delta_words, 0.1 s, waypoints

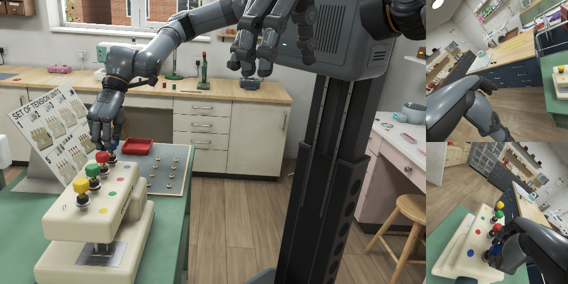R -240 349 755, -1 100 0, -27 0 -96, 21, tips 17 27 123, 25 65 124, 6 64 125, -13 41 60. L 82 56 393, 0 100 0, 78 0 62, 96, tips 17 13 122, 29 -106 123, 6 -107 125, -18 -107 121. Camera 597, 2 40 92, 100 -6 0

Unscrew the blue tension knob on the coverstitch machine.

R left 2 up 2 away 2 ccw 29 close 14t500513497i500494498m500491496r500501497 L right 0 tipaway 0
